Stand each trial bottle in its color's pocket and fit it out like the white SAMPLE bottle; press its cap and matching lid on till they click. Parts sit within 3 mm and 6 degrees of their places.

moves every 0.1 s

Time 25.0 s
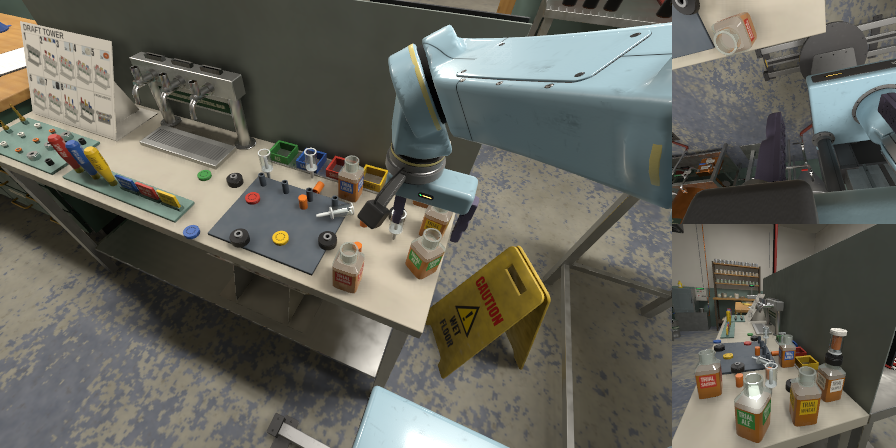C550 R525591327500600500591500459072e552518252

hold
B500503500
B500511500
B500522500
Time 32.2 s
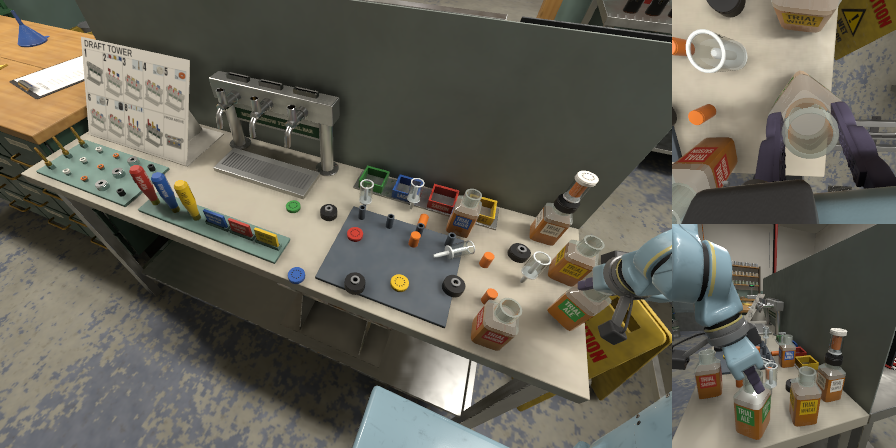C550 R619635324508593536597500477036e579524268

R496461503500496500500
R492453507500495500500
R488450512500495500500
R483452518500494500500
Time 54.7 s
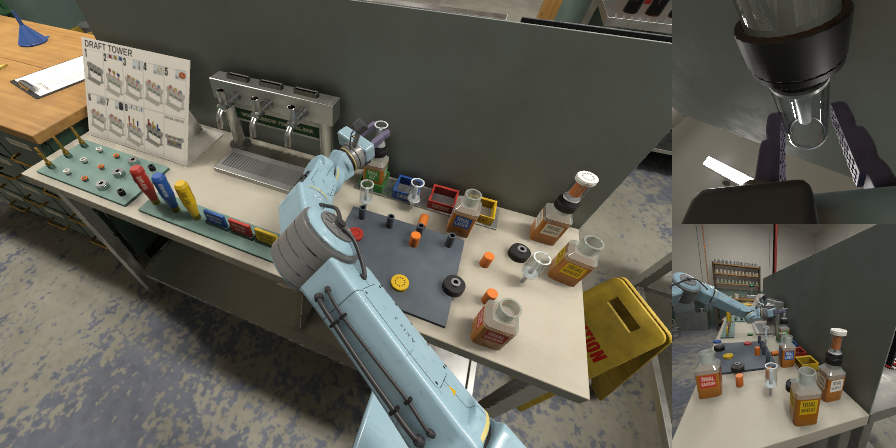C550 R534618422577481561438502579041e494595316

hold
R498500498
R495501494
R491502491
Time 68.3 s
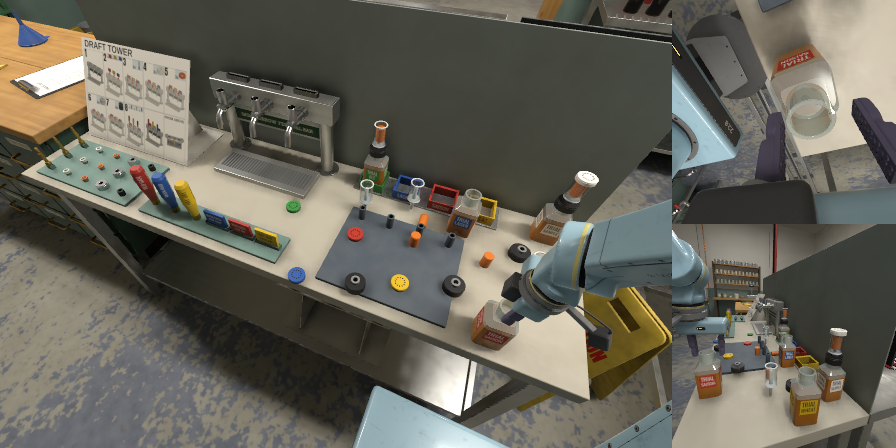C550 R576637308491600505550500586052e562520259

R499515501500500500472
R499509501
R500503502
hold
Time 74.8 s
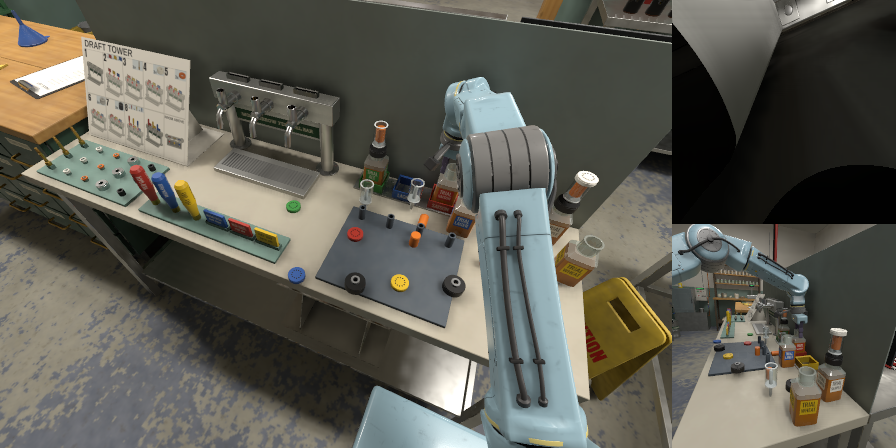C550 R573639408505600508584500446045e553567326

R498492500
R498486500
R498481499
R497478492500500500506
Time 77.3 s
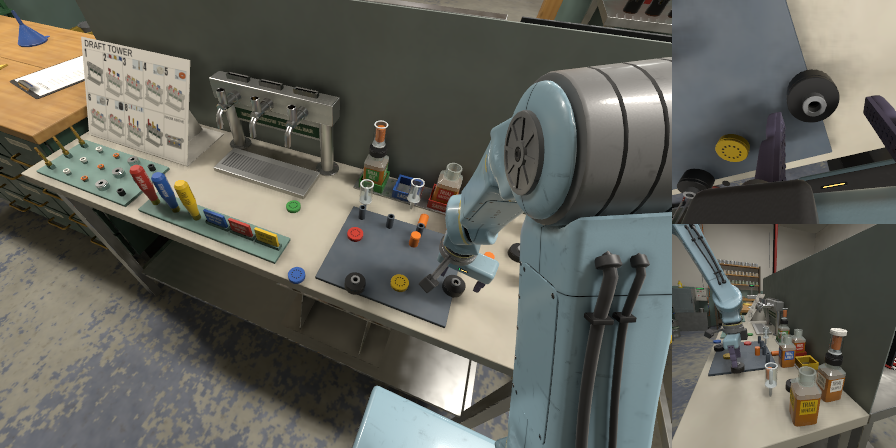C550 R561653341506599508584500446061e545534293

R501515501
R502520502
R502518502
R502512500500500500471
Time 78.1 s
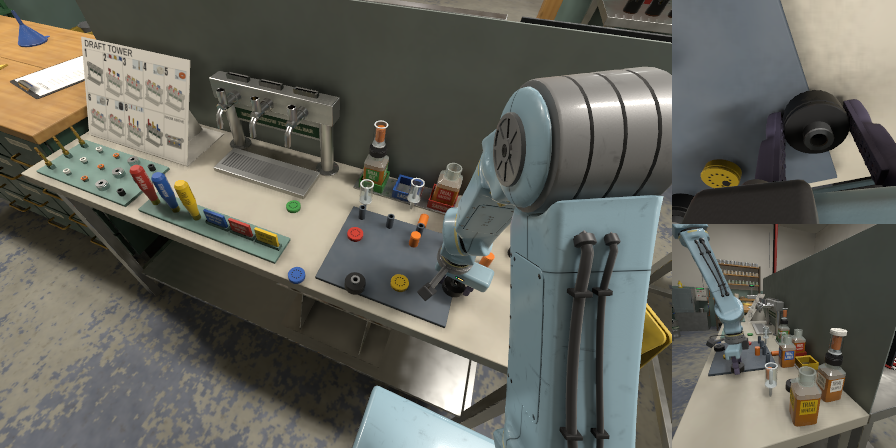C550 R563662341506600508584499446045e547539300

hold
hold
R500491500
R501482501
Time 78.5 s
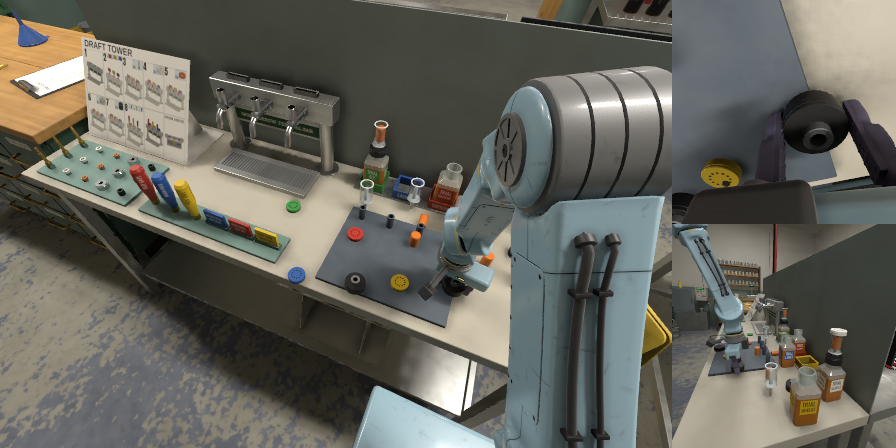C550 R563660341506600508584499446045e547538299

R501472507
R503467515
R504462524
R505461531
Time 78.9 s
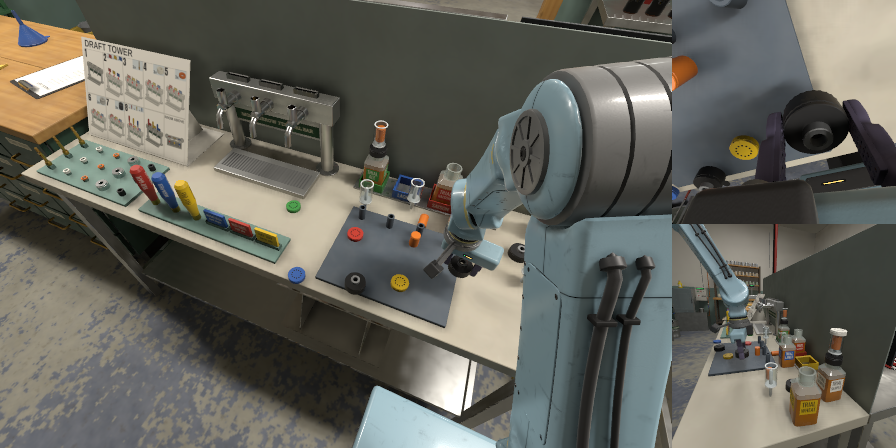C550 R564646347506599508584500446045e546533292

R506462537
R507465541
R507470544e499510515
R507474547
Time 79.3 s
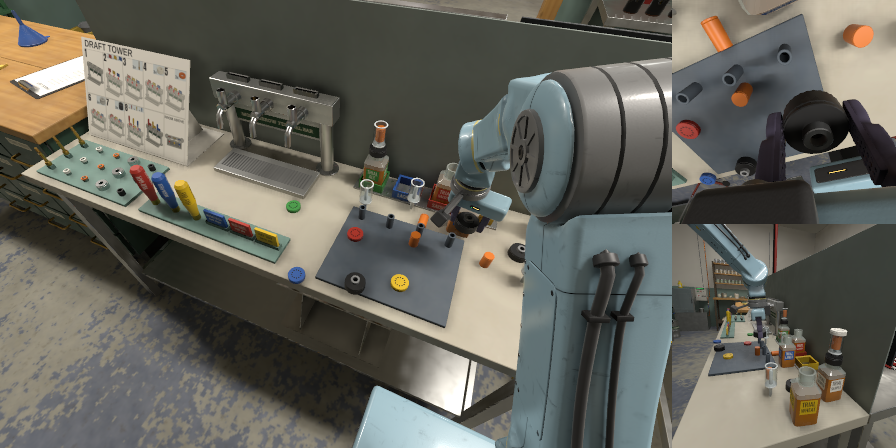C550 R567631365506600508584499446045e546535295

R506480549500500500500
R506485550
R506492552
R506497553
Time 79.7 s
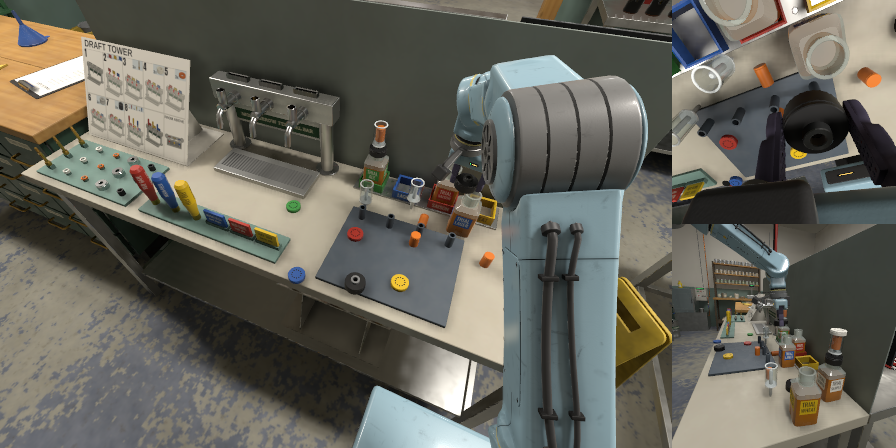C550 R569624386506600507584499446045e547545308

R505504551500500500500
R504508546
R503510535
R502509523
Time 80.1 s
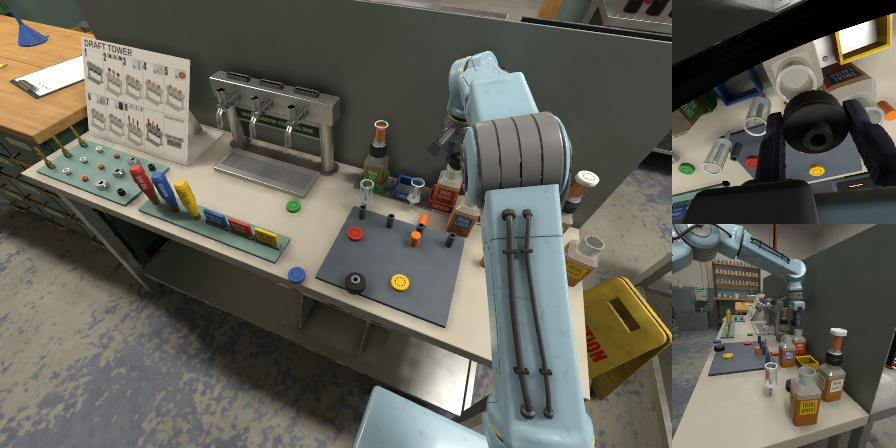C550 R571626405506600507584498446045e551562323

R501506512
R501505505
R500503501
hold
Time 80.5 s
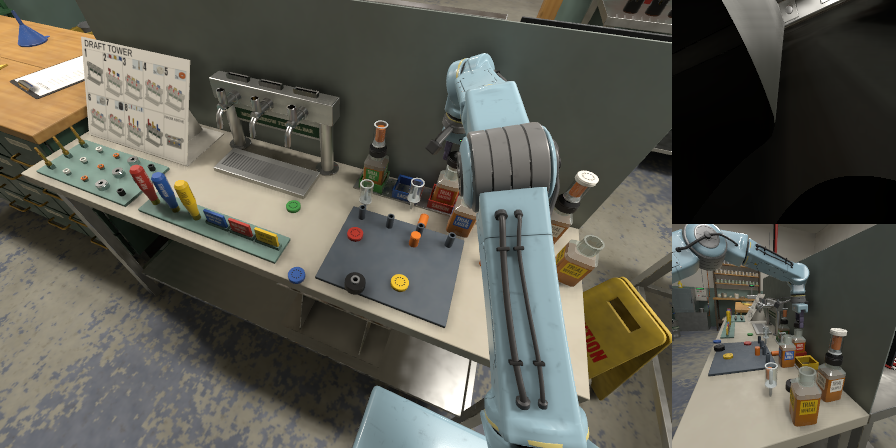C550 R572628409506600507584499446045e552566325

hold
hold
R500505500
R501510500
R501509501
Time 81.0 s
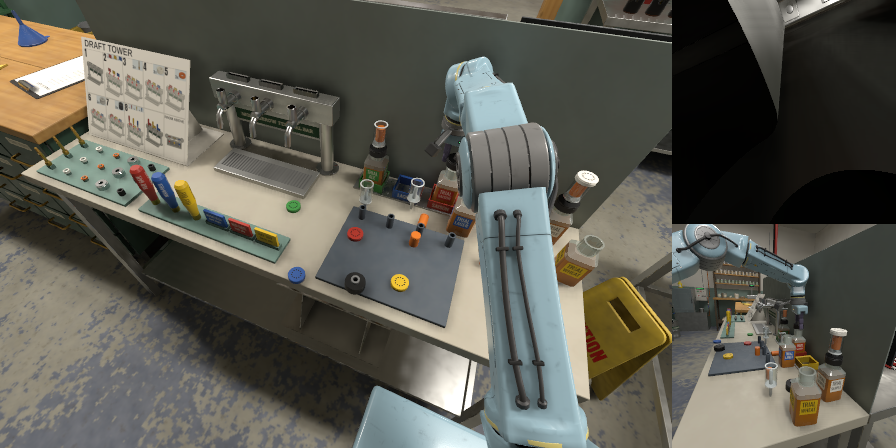C550 R572630409506600507584499446045e552566326

R500505500
R500503500
R500504500
hold
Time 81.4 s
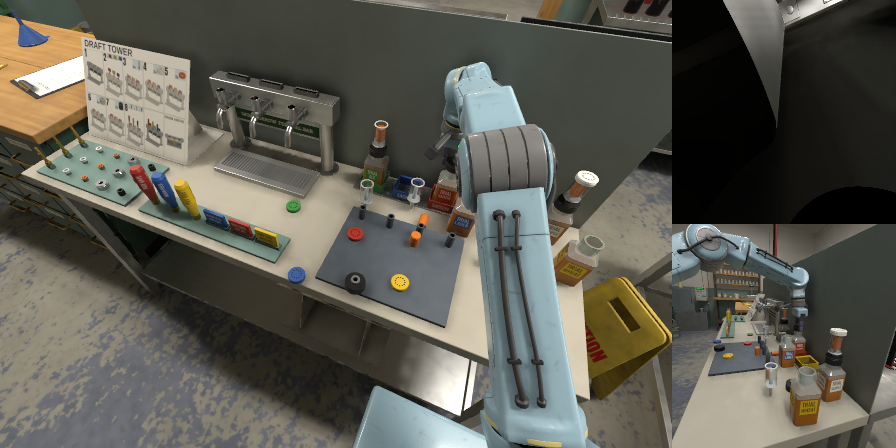C550 R572633409506600507584499446045e552567326

R500501500
hold
hold
R500506500
R500512500
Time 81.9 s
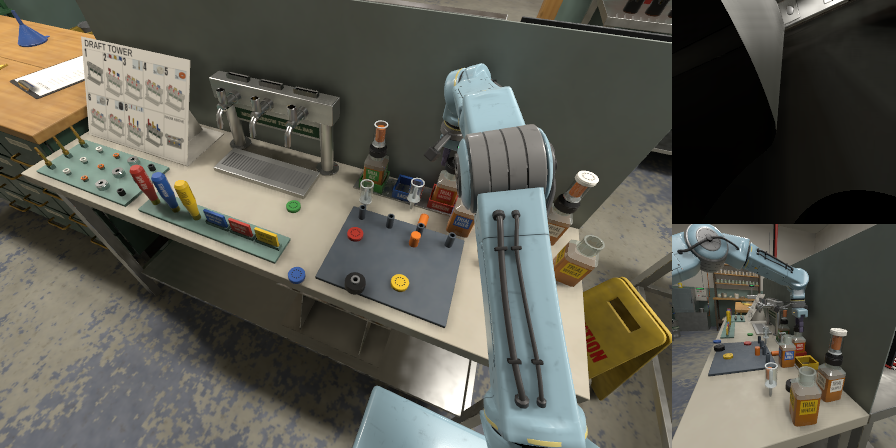C550 R572634409506600507584499446045e552567326

R500514500
R500513500
R500513500
R500513500
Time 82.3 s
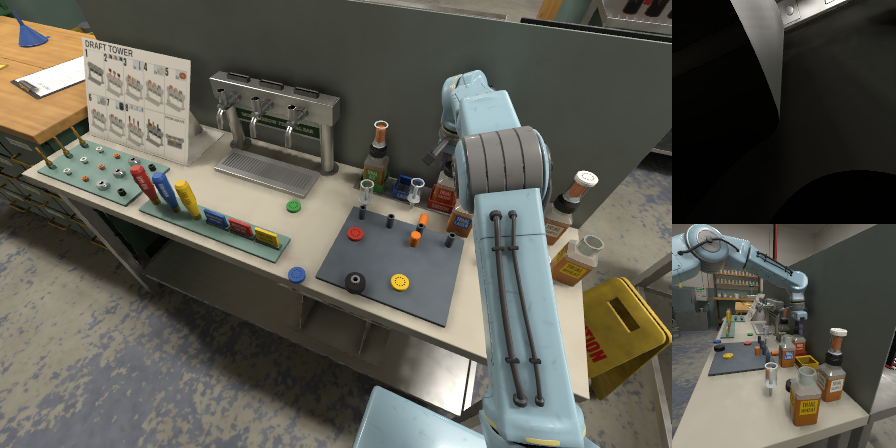C550 R572636409507599508584498446045e552568327

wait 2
R500507500
R500502500500500501510
R500501500500500501509
hold
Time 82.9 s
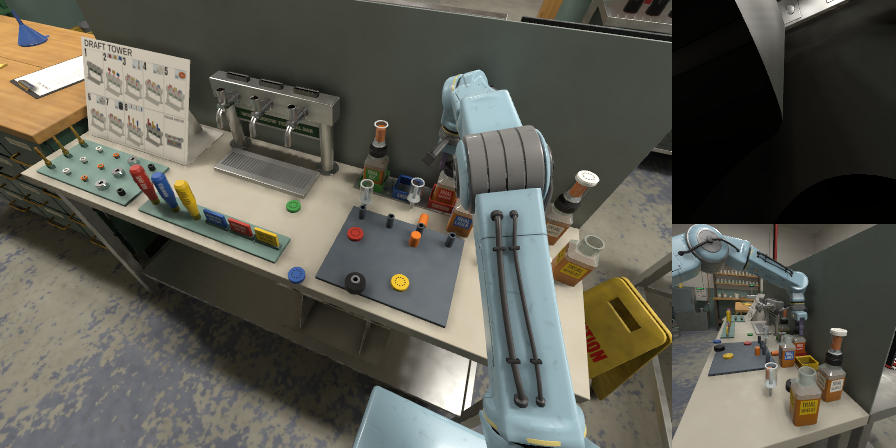C550 R572636409506600507584499446055e552568326

hold
R500498500
R499489500
R496479499500500499494
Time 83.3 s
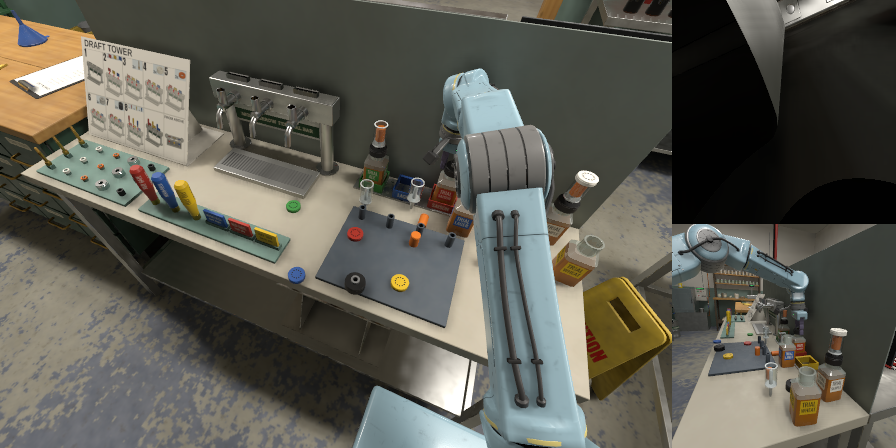C550 R572635409506600507584499446054e552567326

R488476496501500499500
R478480493502501499500
R470494490503501498500
R464508489504501498500
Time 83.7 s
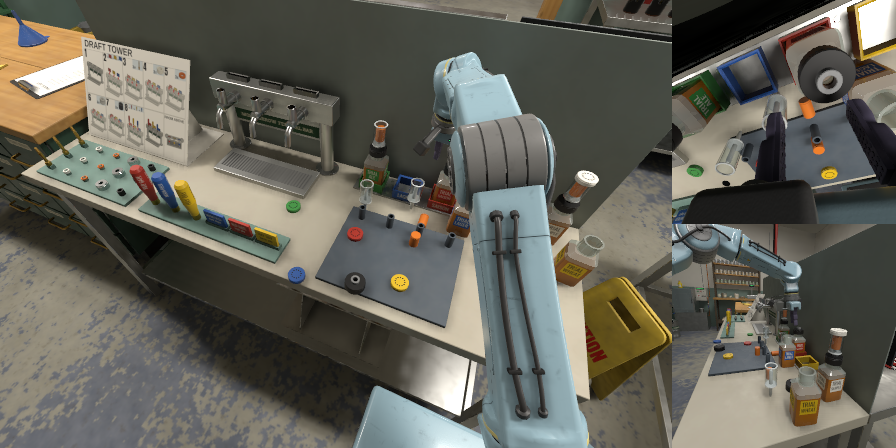C550 R563627406508599510584499446048e546560322

R465518489504501498500
R471521491503501498500
R480522494503500499500
R488519497502500499500
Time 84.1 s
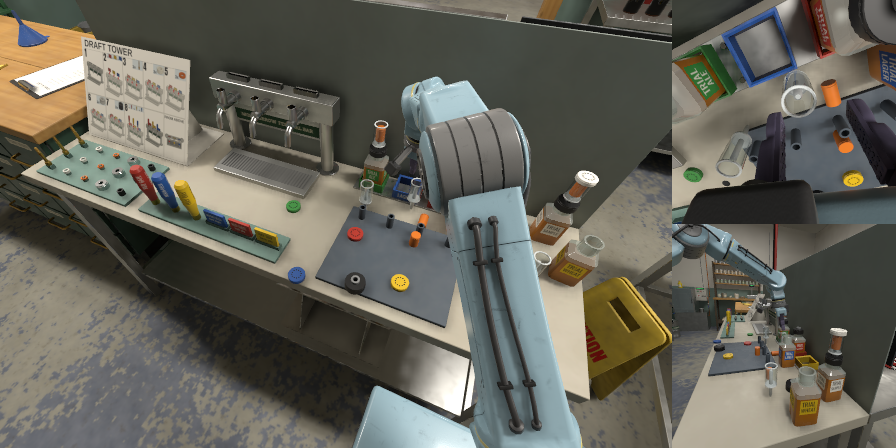C550 R551635402511598516583500445048e537557318

R495510499
R498504500
R500500500
hold
R500501500
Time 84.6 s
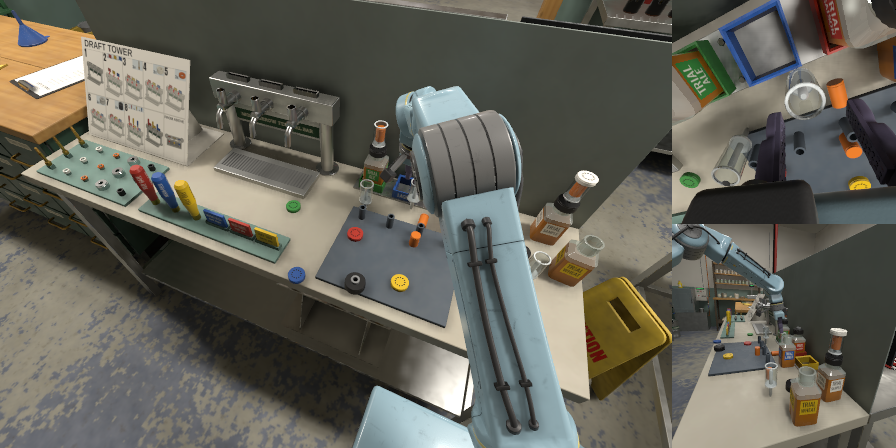C550 R549638402511598516583500444048e535558318

R501510502e497505503
R502520503e497510507
R503526504e499513509
R504528504
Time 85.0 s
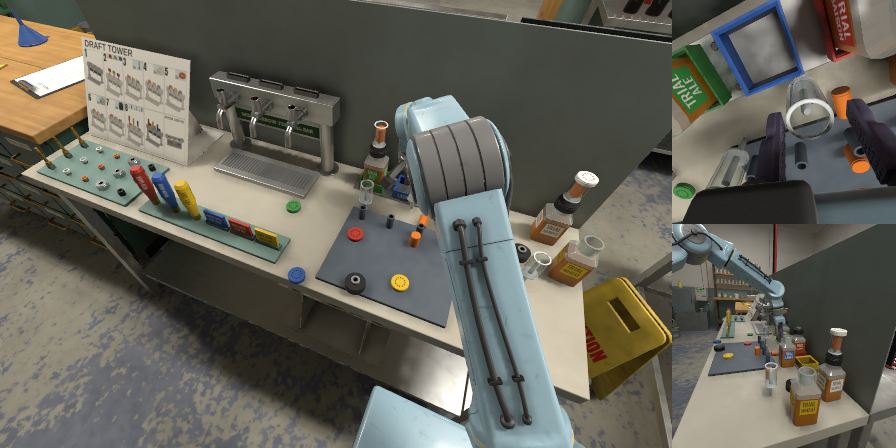C550 R550644403511598516583500445048e535562320

R503524504
R502518503500500500473
R502509501
R502503500
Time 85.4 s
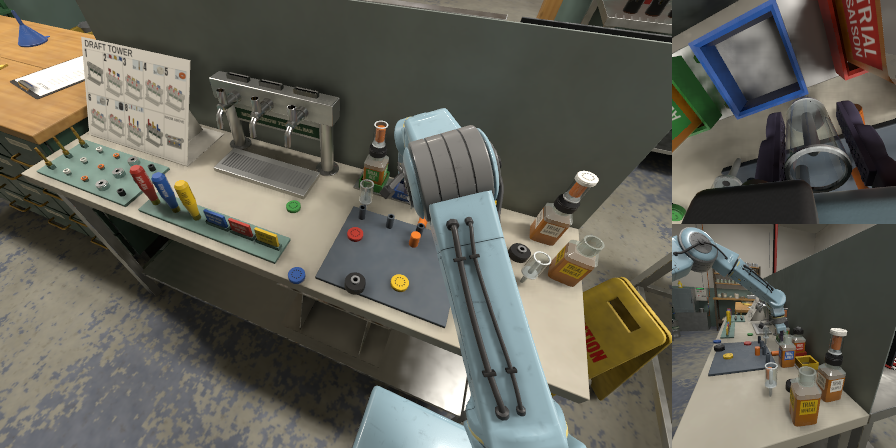C550 R551654404511598516583500445034e535566323

hold
hold
hold
R500492499
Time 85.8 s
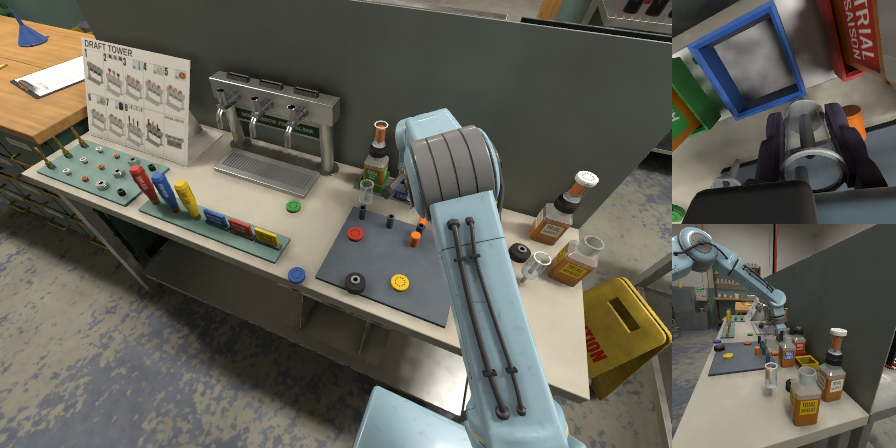C550 R551654404511598516583500444031e535566323

R500482499
R501473497
R503468494
R507461491
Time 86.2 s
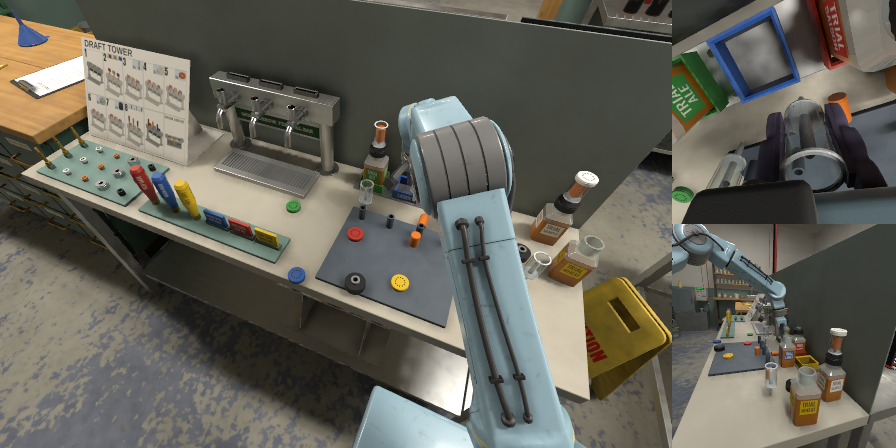C550 R552643403511598516583500445031e536560320

R510457490500499500500
R516457490
R521459491
R526461494
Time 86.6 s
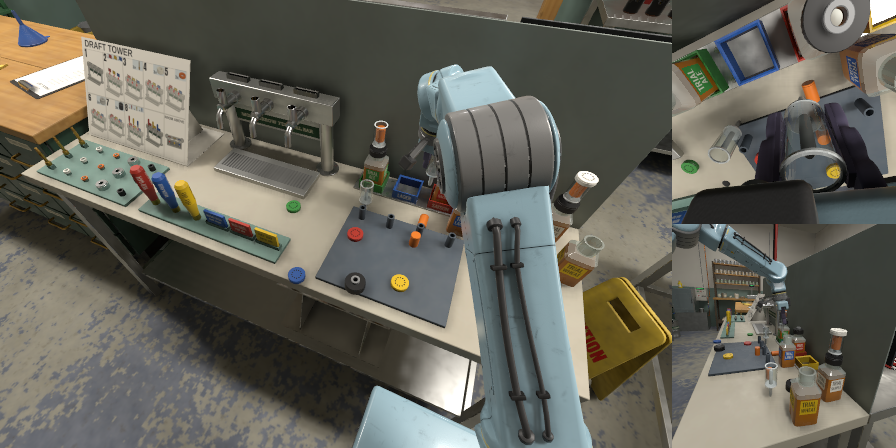C550 R559624399511598517584500445031e540551313

R529466499
R531477511500499501500
R528488521
R518499523
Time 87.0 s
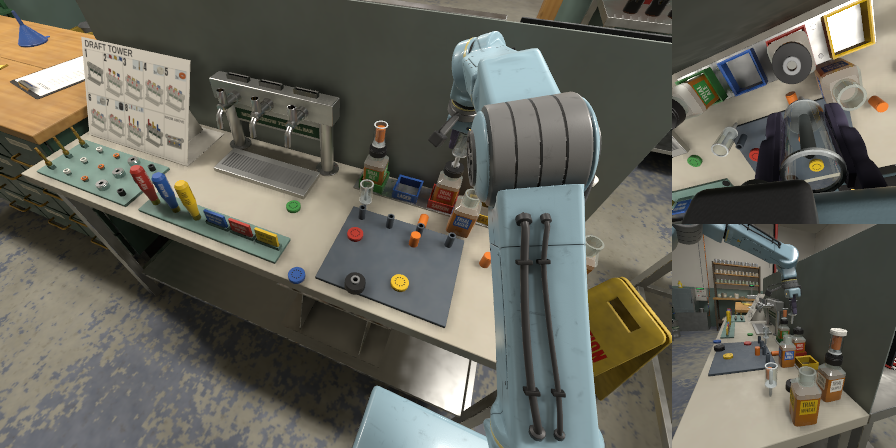C550 R571614402510598516584500446031e548552315

R508504520
R502506513
R501506506
hold
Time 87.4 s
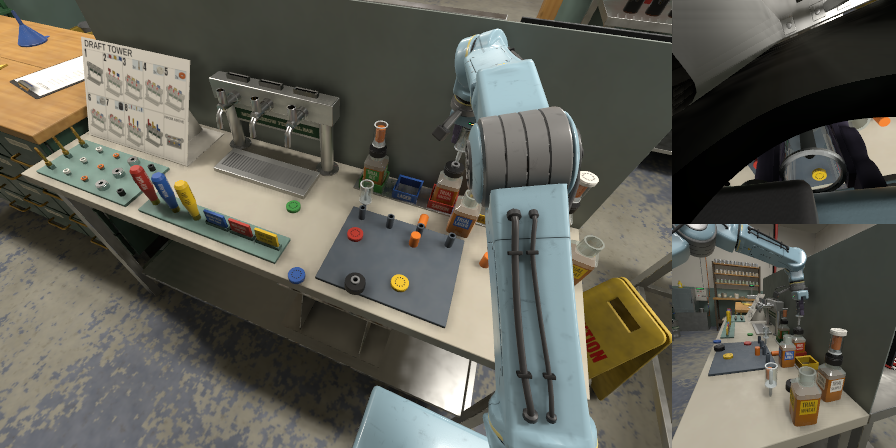C550 R573615408510598516584500446031e551558320

hold
R500500501
hold
hold
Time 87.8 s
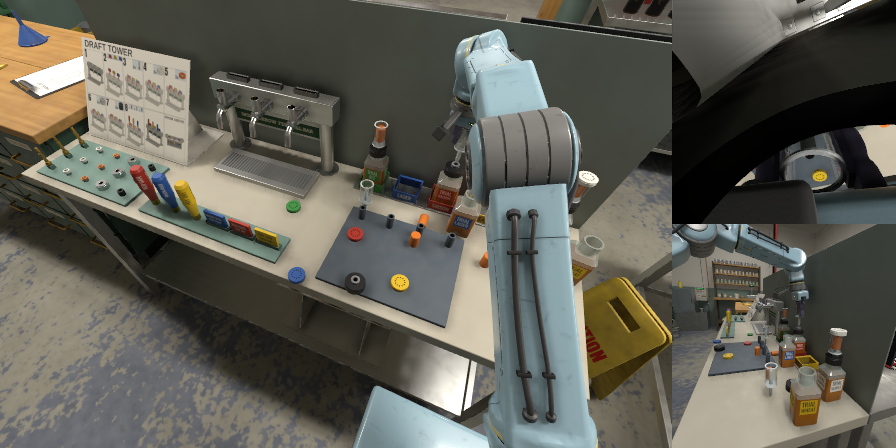C550 R573616408510598517584500446031e551558320

R500503500
R500506500
R500508500
R500509500
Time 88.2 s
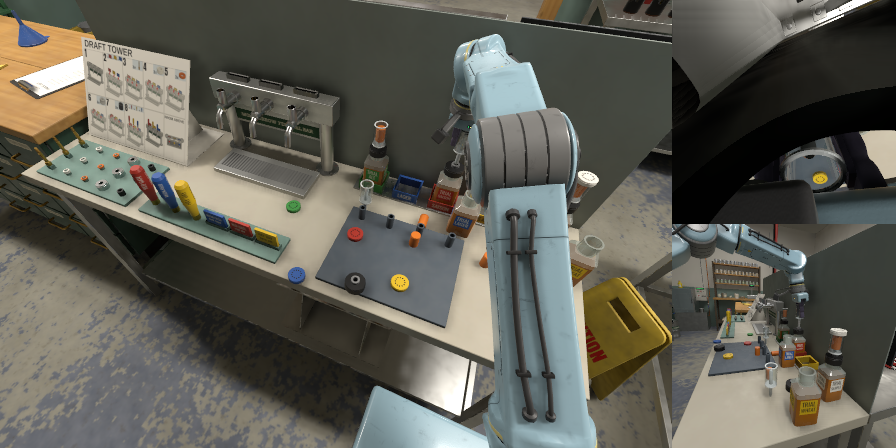C550 R574618408510598517584500446031e551558320

R500515500
R500520500
R500519500
R500515500
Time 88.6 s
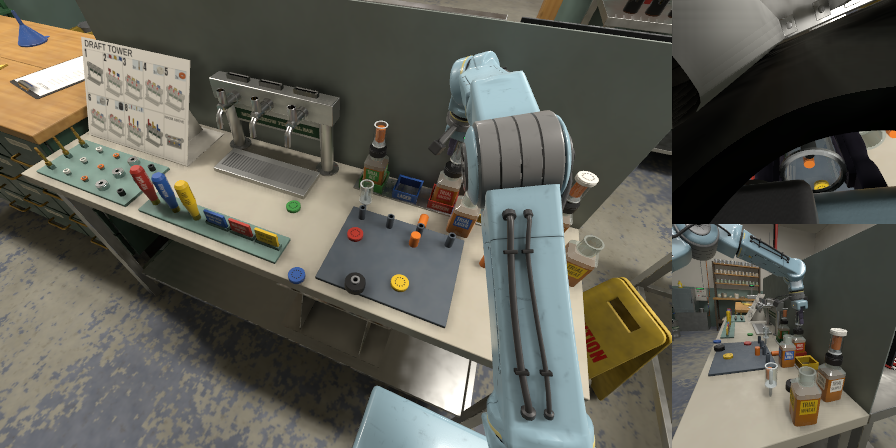C550 R574625408510598517584500446031e551560321

R500508500
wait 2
R500501500
hold
R500501500500500500510
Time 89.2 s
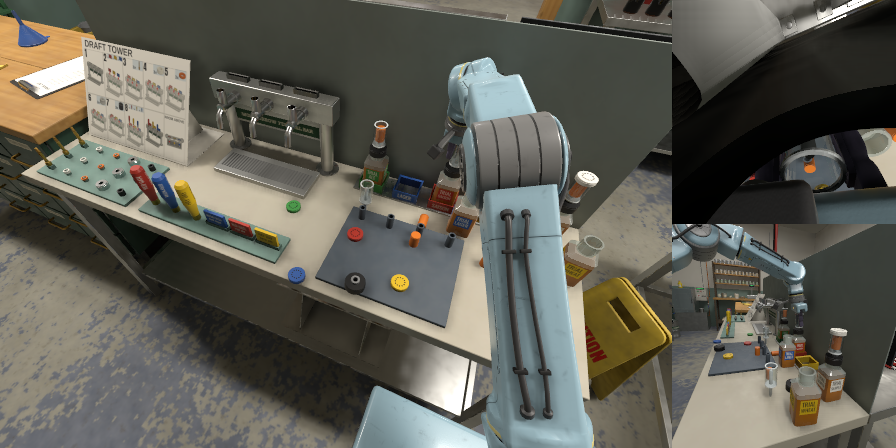C550 R574627408510598517584500446031e550560322

R500501500500500500508
hold
hold
R499494499
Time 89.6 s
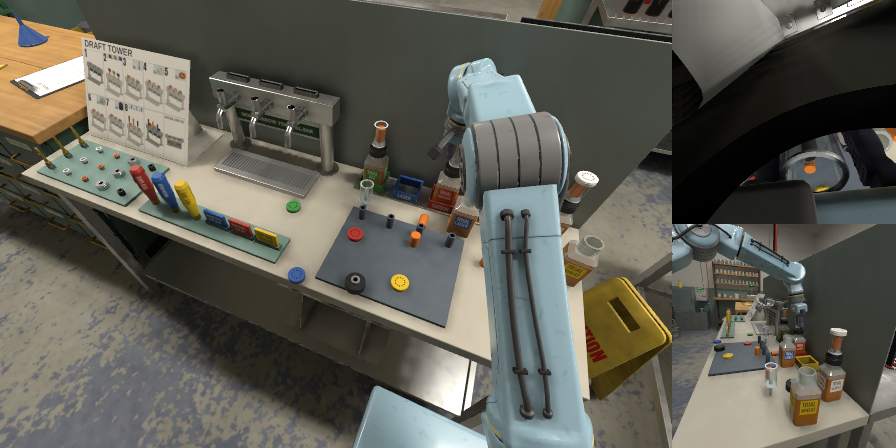C550 R573628408510598517584500446040e550560322

R497485498
R496474497
R495464495
R497463486501498499504
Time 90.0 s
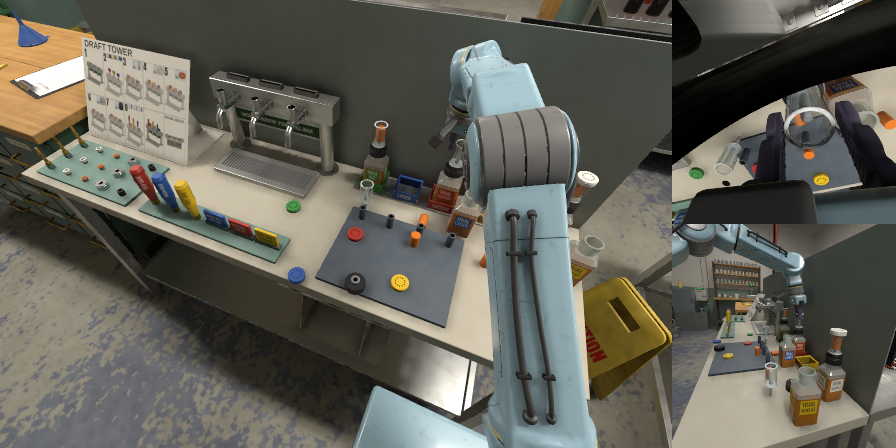C550 R572617407510598517584500446040e550556319

R501471473502494499500
R507489465503492498506
R510511463503492498500
R509528466502491499504e500479475
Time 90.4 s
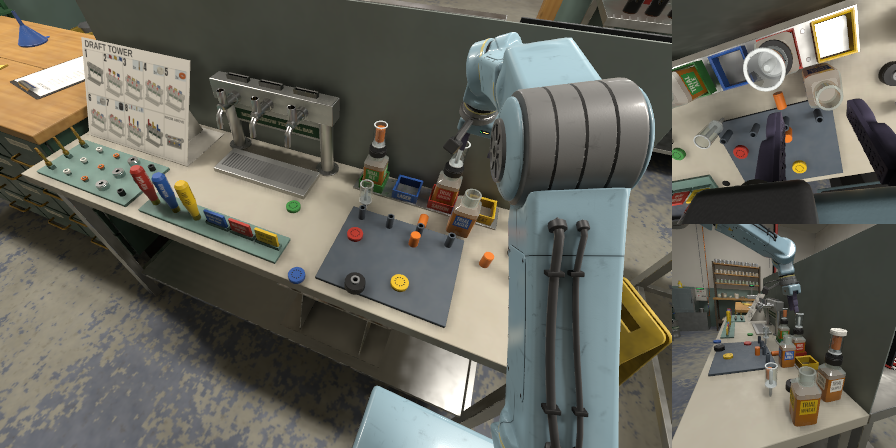C550 R574611396511597521589500454048e550542306

R509538470503491499500e502487484
R507539478503492498500e505494492
R504534487502494498500
R501525495502496499500
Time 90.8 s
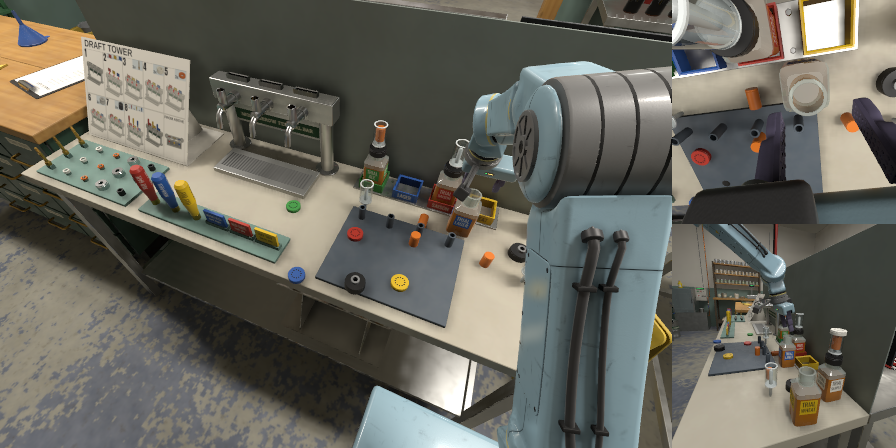C550 R577628384510596527594500466052e551539301

R501512499
hold
R500500500
hold
R500504501
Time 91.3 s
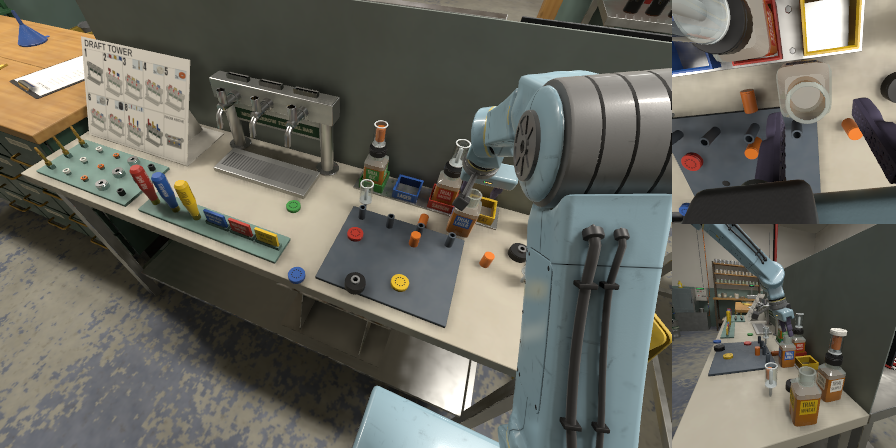C550 R577631383510595528594500467052e552539302

R501512504
R502518506
R502518506
R502514503500500500471
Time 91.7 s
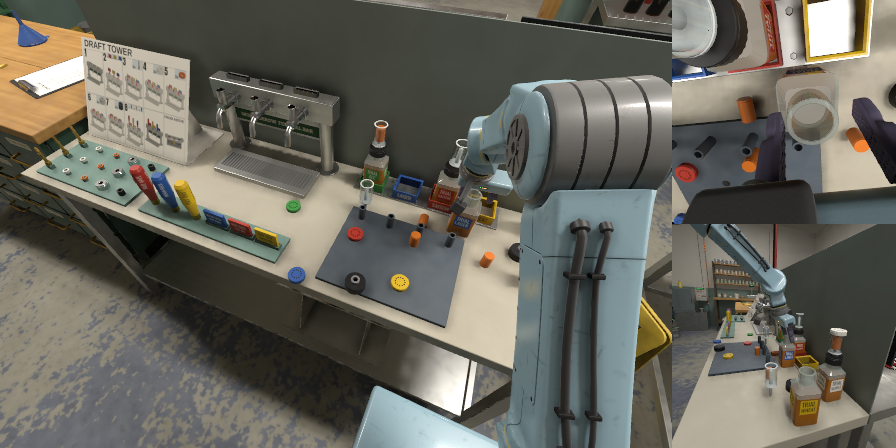C550 R578637385510596528594500467052e553543306

R502507501
R502502500
hold
hold
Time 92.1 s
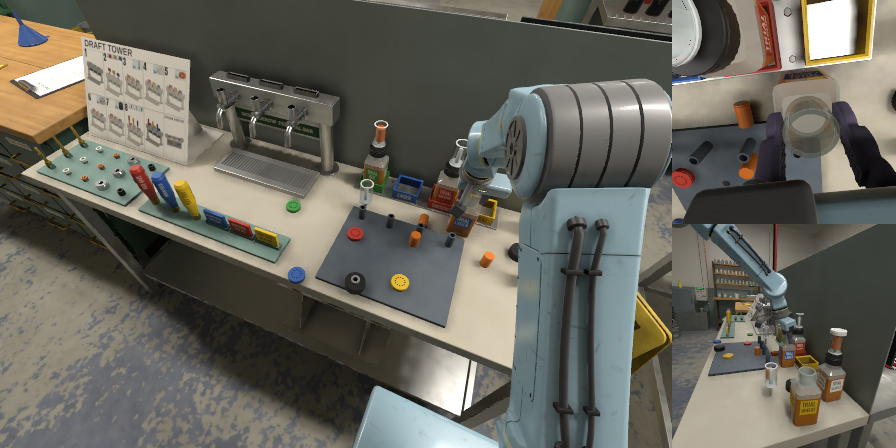C550 R578639386510596528594500467037e553544307

hold
hold
R500492500
R499482500
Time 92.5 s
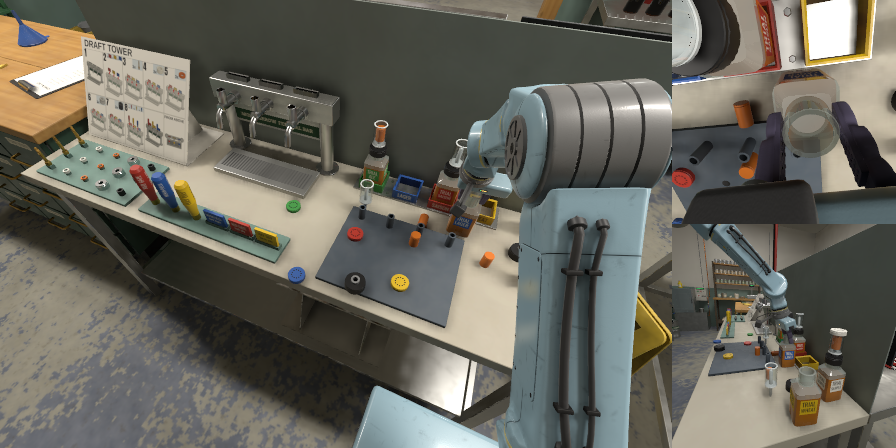C550 R578638386510596528594500467037e553543306

R495472499
R490466499
R483461499
R478458501500499500500
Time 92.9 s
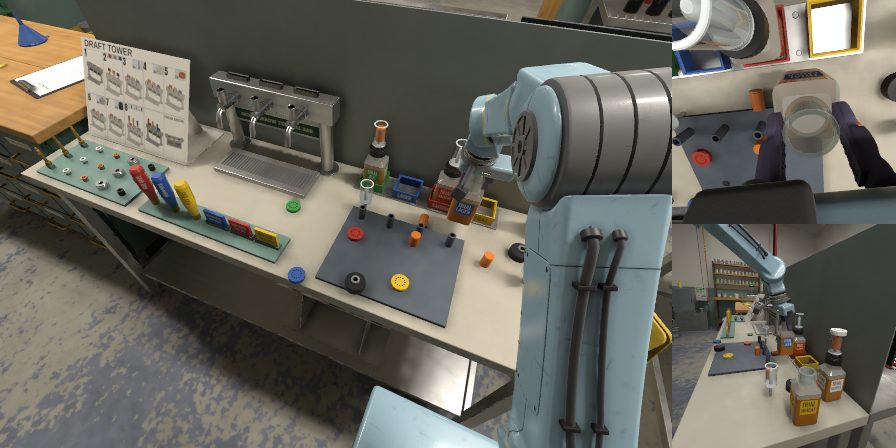C550 R574625385510596528594500467037e550538300

R473459503
R471462507
R467468514
R466477521
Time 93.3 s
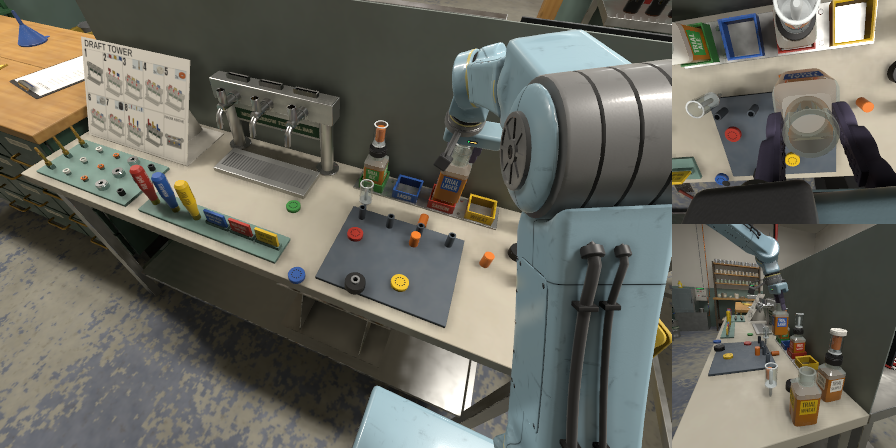C550 R563610388509596528595500468037e545536297

R469495530
R475511536
R482525538501499500500
R489531535
